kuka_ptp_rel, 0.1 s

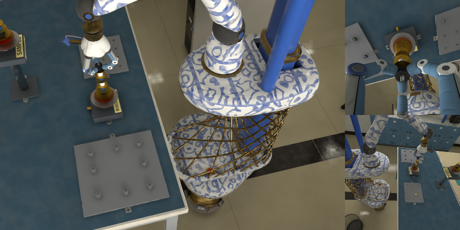R joints -31 24 -38 98 17 63 127, 514 19 1019, 1 0 -100, -75 -66 -1, 19, tips 0 -18 132, 15 8 132, -15 9 132. Torso joints 531. Base. Camera 531 942 2028, -17 -55 -82, -97 25 3

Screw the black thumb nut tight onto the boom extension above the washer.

PTP_REL {A1 -1.62, A2 0.60, A3 -2.32, A4 0.04, A5 1.24, A6 0.28, A7 10.17}
GRIP(4.1)
SET_thumb({thumb_x 0.0, thumb_y -1.6, thumb_z 1.5})
SET_index({index_x 1.9, index_y 2.0, index_z 1.7})
SET_middle({middle_x -1.5, middle_y 1.4, middle_z 1.8})
